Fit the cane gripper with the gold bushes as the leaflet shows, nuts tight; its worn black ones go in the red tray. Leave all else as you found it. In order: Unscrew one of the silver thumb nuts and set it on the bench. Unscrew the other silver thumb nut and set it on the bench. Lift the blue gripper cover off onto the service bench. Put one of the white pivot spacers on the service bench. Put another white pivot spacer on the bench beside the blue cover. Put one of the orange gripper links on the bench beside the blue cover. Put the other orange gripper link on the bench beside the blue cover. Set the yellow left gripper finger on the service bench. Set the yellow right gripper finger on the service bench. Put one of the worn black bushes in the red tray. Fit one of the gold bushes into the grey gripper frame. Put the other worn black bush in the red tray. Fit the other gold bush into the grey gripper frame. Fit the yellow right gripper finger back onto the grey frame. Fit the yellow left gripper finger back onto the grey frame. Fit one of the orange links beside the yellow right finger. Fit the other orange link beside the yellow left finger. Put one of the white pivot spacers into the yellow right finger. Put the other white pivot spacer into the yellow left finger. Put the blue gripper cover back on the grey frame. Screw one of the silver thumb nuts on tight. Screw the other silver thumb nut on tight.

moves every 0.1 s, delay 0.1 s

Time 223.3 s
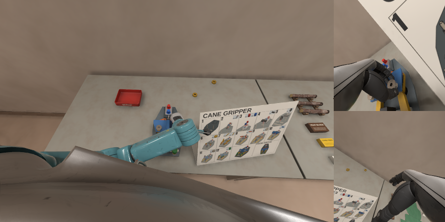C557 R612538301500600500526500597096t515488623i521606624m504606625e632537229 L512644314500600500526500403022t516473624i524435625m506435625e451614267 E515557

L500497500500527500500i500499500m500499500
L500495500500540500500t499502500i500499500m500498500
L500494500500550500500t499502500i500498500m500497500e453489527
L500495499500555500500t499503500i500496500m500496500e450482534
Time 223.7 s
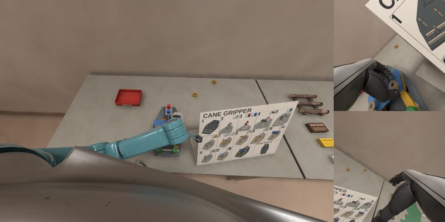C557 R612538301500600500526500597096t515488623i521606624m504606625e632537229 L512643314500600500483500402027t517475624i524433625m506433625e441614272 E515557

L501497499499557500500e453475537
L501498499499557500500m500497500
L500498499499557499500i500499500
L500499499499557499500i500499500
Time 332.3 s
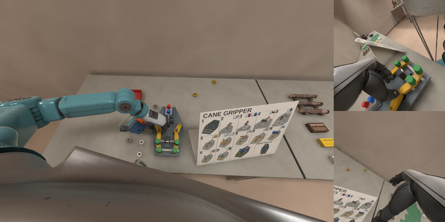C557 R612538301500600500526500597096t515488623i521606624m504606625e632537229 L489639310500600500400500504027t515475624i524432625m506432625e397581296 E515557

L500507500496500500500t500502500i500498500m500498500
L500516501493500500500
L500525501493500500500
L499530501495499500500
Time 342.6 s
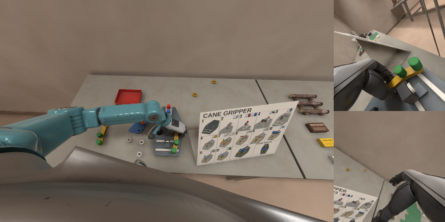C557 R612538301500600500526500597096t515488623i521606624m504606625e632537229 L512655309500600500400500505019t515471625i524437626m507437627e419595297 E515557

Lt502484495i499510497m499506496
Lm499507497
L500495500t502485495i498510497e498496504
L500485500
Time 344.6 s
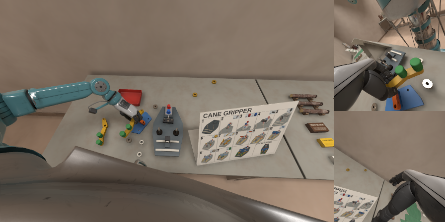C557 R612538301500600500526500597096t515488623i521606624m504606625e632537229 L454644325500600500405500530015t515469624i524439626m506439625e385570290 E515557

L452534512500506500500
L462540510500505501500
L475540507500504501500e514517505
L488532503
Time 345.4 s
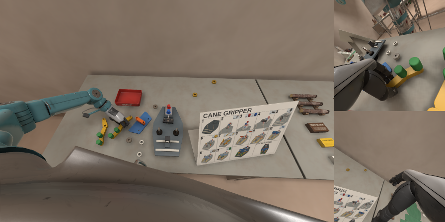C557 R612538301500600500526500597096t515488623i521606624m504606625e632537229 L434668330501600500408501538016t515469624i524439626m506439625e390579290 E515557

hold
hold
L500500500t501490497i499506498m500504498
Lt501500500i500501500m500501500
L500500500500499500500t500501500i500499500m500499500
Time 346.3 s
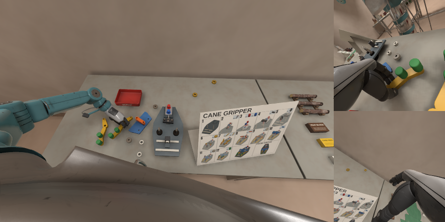C557 R612538301500600500526500597096t515488623i521606624m504606625e632537229 L434666330500600500407500538021t515472624i524436626m506436625e390579290 E515557

L502465499t500511500i500488500m500488500
L510469498499498500500
L521477496499496500500t500504500i500495499
L534483493500494500500
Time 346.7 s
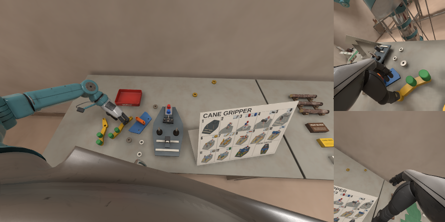C557 R612538301500600500526500597096t515488623i521606624m504606625e632537229 L436654330500600501407500537041t515481624i524425626m506425625e384571288 E515557

L545484491500491499500e501497504
L552483490500490499500e505499507
L555482489499490499500
L555482488499489500500
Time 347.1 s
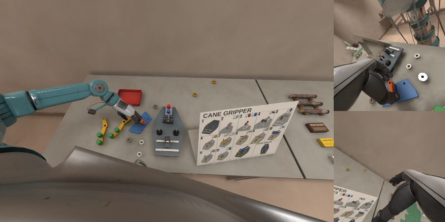C557 R612538301500600500526500597096t515488623i521606624m504606625e632537229 L456646326500600501403500525044t515483624i524423625m506424625e385570290 E515557

L555483488500489500500
L555484488500489499500
L556487489500489499500
L556492489500489499500
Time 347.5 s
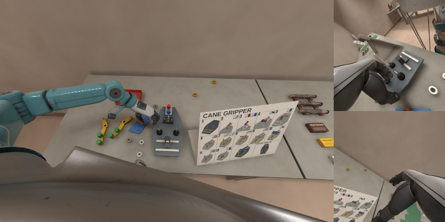C557 R612538301500600499526500597096t515488623i521606624m504606625e632537229 L479639321500600500400500509044t515483624i524423625m506423625e391574295 E515557

L556497488500489500500
L553500488500490500500
L547500490500490499500
L535502493500492499500
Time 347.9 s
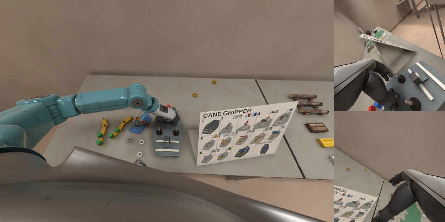C557 R612538301500600500526500597096t515488623i521606624m504606625e632537229 L502638316500600500400500494044t515482624i524423625m506423625e406584300 E515557

L523503496500495500500
L514504497
L508504498500499500500
L504502499
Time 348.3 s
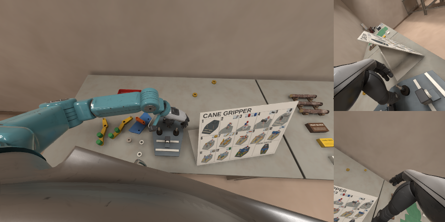C557 R612538301500600500526500597096t515488623i521606624m504606625e632537229 L512639314500600500401500488044t515482624i524423625m506423625e416590301 E515557

hold
hold
hold
L499510500
L499520500
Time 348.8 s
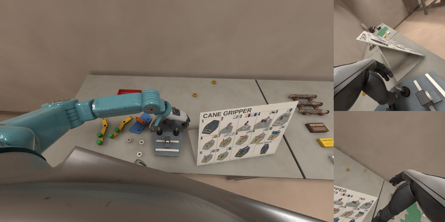C557 R612538301500600500526500597096t515488623i521606624m504606625e632537229 L512640314500600500401500487044t515482624i524423625m506423625e417590301 E515557

L500530500
L500534500e503508494
L500532499
L500524500500499499500
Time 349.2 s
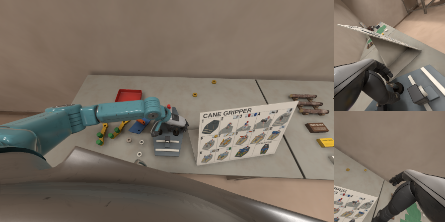C557 R612538301500600500526500597096t515488623i521606624m504606625e632537229 L512652314500600500401500487044t515482624i524423625m506423625e418593299 E515557

L500516500
L500510500
hold
L500501500
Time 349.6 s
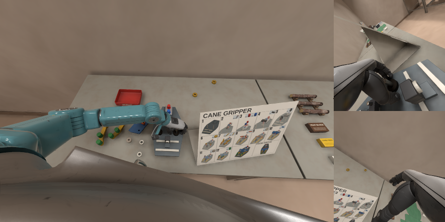C557 R612538301500600500526500597096t515488623i521606624m504606625e632537229 L512659314500600500401500487044t515483624i524423625m506424625e419596297 E515557

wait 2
Lt500493500i500504500m500505500
hold
Li500504500m500505500
Lt500495500i500504500m500505500
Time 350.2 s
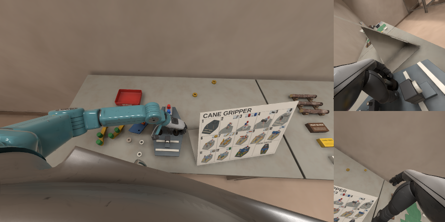C557 R612538301500600500526500597096t515488623i521606624m504606625e632537229 L512659314500600500401500487035t515478625i524427625m506428625e419596297 E515557

Lt500496500i500504500m500505500
Lt500496500i500504500m500505500
Lt501500500i500504501m500501500
Li500504500m500500499
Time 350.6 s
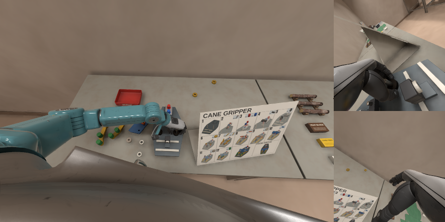C557 R612538301500600500526500597096t515488623i521606624m504606625e632537229 L512658314500600500401500487028t515475625i524431625m506432626e419596297 E515557

Lt500498499i500501500m500502499
Lt500492498i500502499m500505499
Lt501486497i499505499m500507498
Lt501483496i499507498m500509497
L500495500
L500487500i499507498
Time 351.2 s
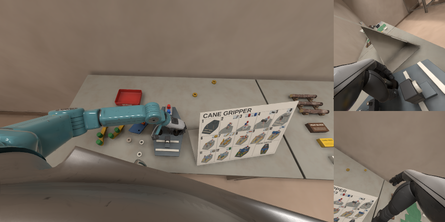C557 R612538301500600500526500597096t515488623i521606624m504606625e632537229 L512659314500600500401500487026t515473624i524433625m506432625e419596297 E515557

L500477501
L500470500
L500467500
L500467501
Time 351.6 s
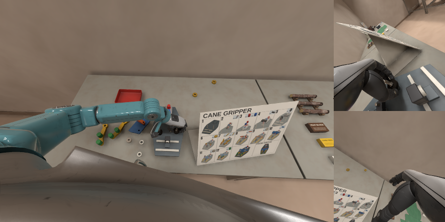C557 R612538301500600500526500597096t515488623i521606624m504606625e632537229 L512650314501600500401501487025t515473624i524433625m506432625e418593298 E515557

L496469504500498500500
L489475510500495500500
L479485520500491501500
L469495530500487500500
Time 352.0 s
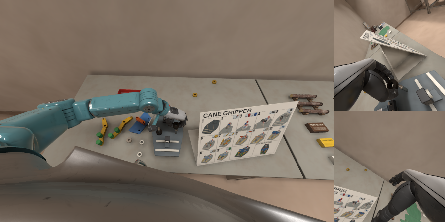C557 R612538301500600500526500597096t515488623i521606624m504606625e632537229 L510637316501600500401501483025t515473624i524433625m506432625e414589301 E515557

L461502537500483500500
L458506540500481500500
L458509540500481500500
L458511540500482500500
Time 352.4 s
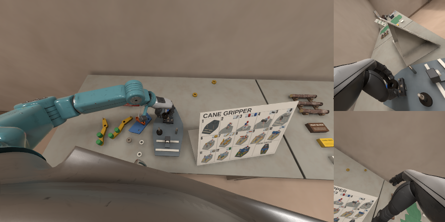C557 R612538301500600500526500597096t515488623i521606624m504606625e632537229 L495637330500600500408501461025t515473624i524433625m506432625e404585298 E515557

L458513540500482500500
L459515540500482500500e489493496
L459516539500481500500
L459515540501481501500
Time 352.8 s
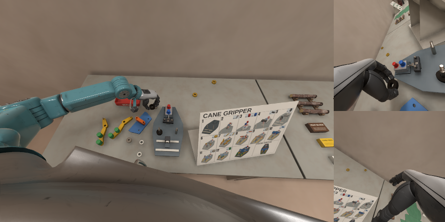C557 R612538301500600500526500597096t515488623i521606624m504606625e632537229 L479642345501600500419500441025t515473624i524433625m506432625e397582295 E515557

L458515540501482501500
L459515539500482500500
L460515538500482500500
L463515536501483500500
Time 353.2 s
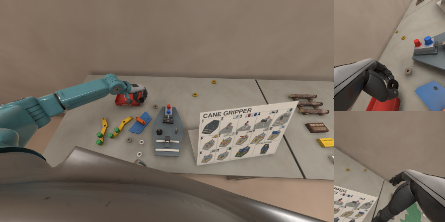C557 R612538301500600500526500597096t515488623i521606624m504606625e632537229 L462648362500600500438500422025t515473624i524433625m506432625e397581295 E515557

L469513530501486500500
L479510521500490501500
L487507514500494501500
L492505508501496500500
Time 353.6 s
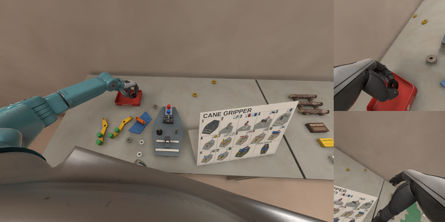C557 R612538301500600500526500597096t515488623i521606624m504606625e632537229 L446655377501600500459500409025t515473624i524433625m506432625e400583297 E515557

L495503504501498500500
hold
hold
hold
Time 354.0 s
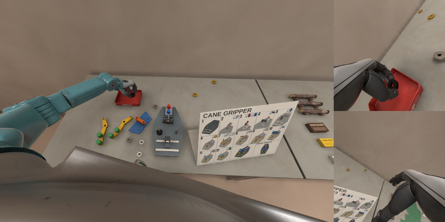C557 R612538301500600500526500597096t515488623i521606624m504606625e632537229 L444656379500600500462500408025t515473624i524433625m506432625e402584297 E515557

L501509501
L501518502
L500523501
L500521500
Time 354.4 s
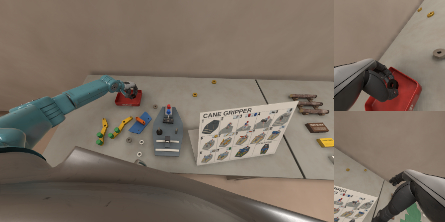C557 R612538301500600500526500597096t515488623i521606624m504606625e632537229 L444661379500600500462500408025t515473624i524433625m506432625e404585298 E515557

L500516499
L500510500
hold
L500501500
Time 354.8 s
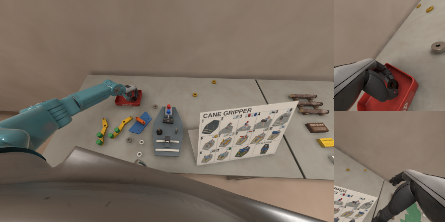C557 R612538301500600500526500597096t515488623i521606624m504606625e632537229 L444667379500600500462500408025t515473624i524433625m506432625e408588298 E515557

L500500500
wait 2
Lt501492498i499504499m500504499
L500500500500499500500t499500500i500501500m500501500
Lt500501500i500499500m500499500
L500498500t500501500i500498500m500498500
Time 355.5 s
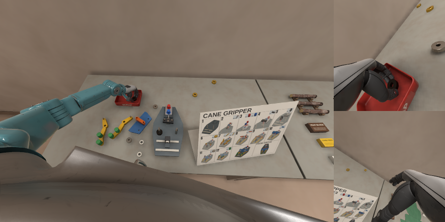C557 R612538301500600500526500597096t515488623i521606624m504606625e632537229 L444667379500600500462500407027t515474624i524433625m507432626e408588298 E515557

L500491500t500501500i500497500m500497500
L500481500t500502500i500497500m500497500
L503468501t500505500i500495500m500495500
L507457503500499500500e484483503
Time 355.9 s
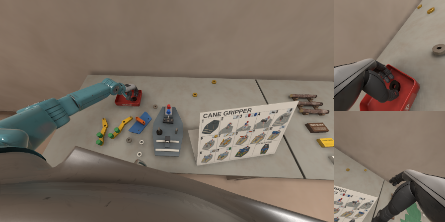C557 R612538301500600500526500597096t515488623i521606624m504606625e632537229 L444665379500600500462500407031t515476624i524430625m507430626e406587297 E515557

L513452505500497500500
L518455507499496500500
L517464507499496500500
L513474505500497500500
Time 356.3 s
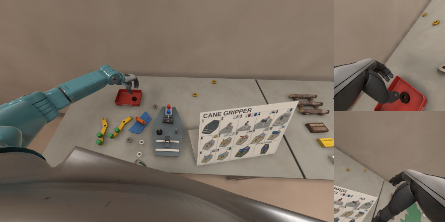C557 R612538301500600500526500597096t515488623i521606624m504606625e632537229 L449645381500600500466500406040t515480624i524426625m507425626e401581300 E515557

L508484503
L505491502500499500500
L502496501
hold
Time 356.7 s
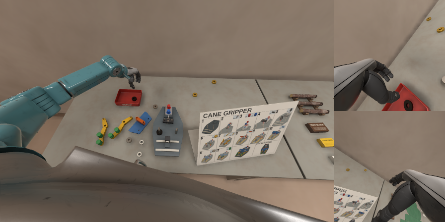C557 R612538301500600500526500597096t515488623i521606624m504606625e632537229 L453637383500600500469500405040t515480624i524426625m507425626e403579302 E515557

L500500500
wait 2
B500500496
B501500486
B502499471
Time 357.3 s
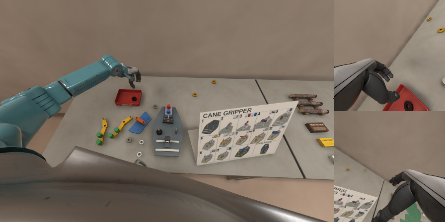C557 R612538301500600500526500597096t515488623i521606624m504606625e632537228 L453636383500600500469500405040t515480624i524426625m507425626e403579302 E515557

B502499457
B503498445
B503498436
B504498431
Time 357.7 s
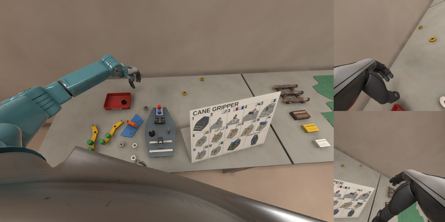C557 R612538301500600500526500597096t515488623i521606624m504606625e632537229 L453637383500600500469500405040t515480624i524426625m507425626e403579302 E515557

B504498431
B504498434
B503498439
B502499448
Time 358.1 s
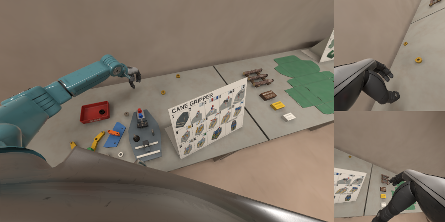C557 R612538301500600500526500597096t515488623i521606624m504606625e632537229 L453637383500600500469500405040t515480624i524426625m507425626e403579302 E515557

B502499461
B501499476
B501500490
hold
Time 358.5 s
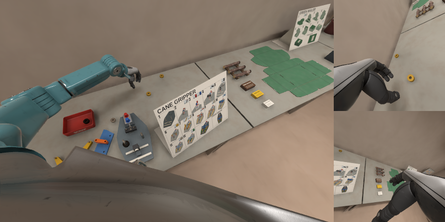C557 R612538301500600500526500597096t515488623i521606624m504606625e632537228 L453636383500600500469500405040t515480624i524426625m507425626e403579302 E515557

hold
hold
hold
L500510500t501502500i500498500m500499500
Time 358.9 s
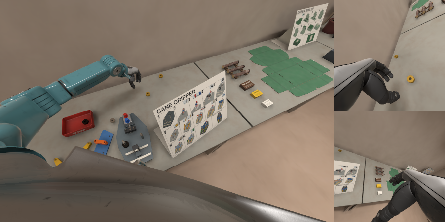C557 R612538301500600500526500597096t515488623i521606624m504606625e632537229 L453637383500600500469500405040t515480624i524426625m507425626e403579302 E515557

L500521500t501504500i500496500m500497500
L503534502500499500500i500497500
L508540505500496500500t500502500
L518538511500492500500
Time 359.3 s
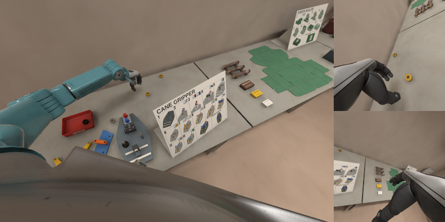C557 R612538301500600500526500597096t515488623i521606624m504606625e632537229 L454644383500600500470500405046t515483624i524423625m507423626e406582302 E515557

L526529516500488500500
L526519516501488501500
L520512512501491501500
L512507508501494500500
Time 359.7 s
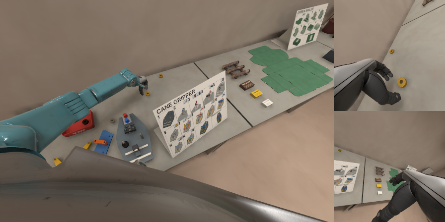C557 R612538301500600500526500597096t515488623i521606624m504606625e632537229 L461657388501600499481499402047t515484624i524423625m507422626e422588305 E515557

L507504505500496500500
hold
L501500501
hold
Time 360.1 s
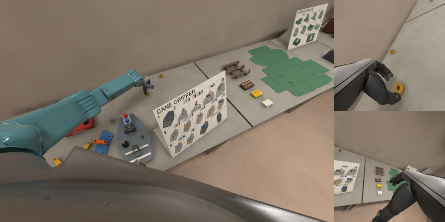C557 R612538301500600500526500597096t515488623i521606624m504606625e632537229 L466660391500600500490500401047t515484624i524423625m507422626e429588307 E515557

hold
L500508500
L499516501
L499519501
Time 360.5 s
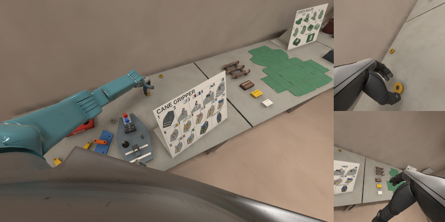C557 R612538301500600500526500597096t515488623i521606624m504606625e632537229 L466662391500600500489500401047t515484624i524423625m507422626e430589307 E515557

L499516501
L499512500
L500508500501500500500
L500504500
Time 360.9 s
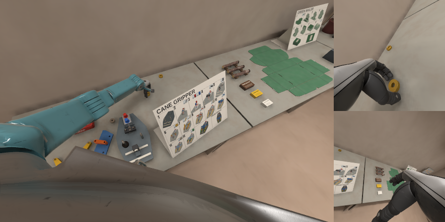C557 R612538301500600500526500597096t515488623i521606624m504606625e632537229 L466668391500600500490500401047t515484624i524423625m507422626e436589307 E515557

hold
hold
Lt500494500i500505500m500506500
hold
Li500505500m500506500
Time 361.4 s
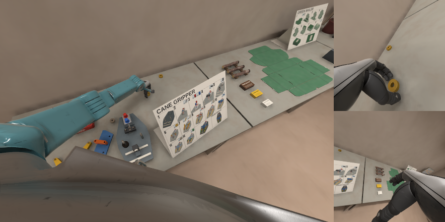C557 R612538301500600500526500597096t515488623i521606624m504606625e632537229 L466668391500600501489501401045t515483624i524424625m507423626e436590307 E515557

Lt500495500i500505500m500506500
Lt500495500i500505500m500506500
Lt500495500i500505500m500506500
Lt500494500i500505500m500506500
